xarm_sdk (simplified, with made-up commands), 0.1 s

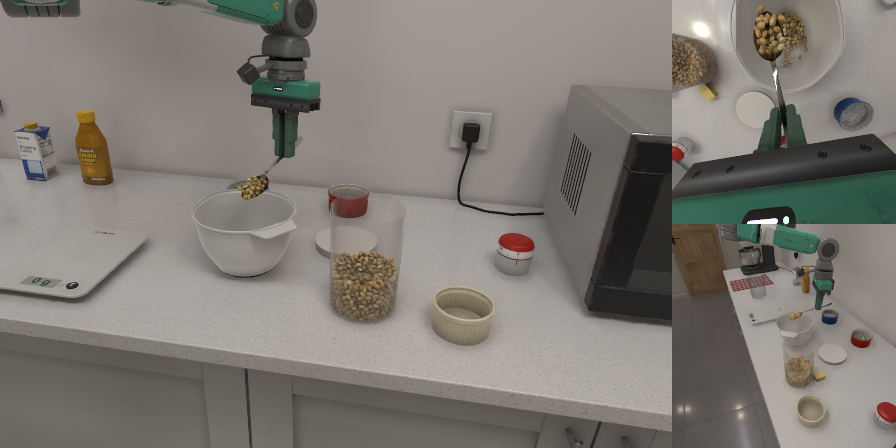R 425 -5 192, -1 -8 -100, -96 27 -1, 10. Base. Camera 665 -839 471, -15 89 -44, 98 18 3
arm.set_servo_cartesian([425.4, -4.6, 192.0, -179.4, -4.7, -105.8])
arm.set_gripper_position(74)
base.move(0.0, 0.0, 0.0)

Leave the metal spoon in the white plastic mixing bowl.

arm.set_servo_cartesian([402.7, -7.6, 188.9, -180.3, 6.5, -105.8])
arm.set_gripper_position(0)
base.move(-0.1, 0.0, 0.0)
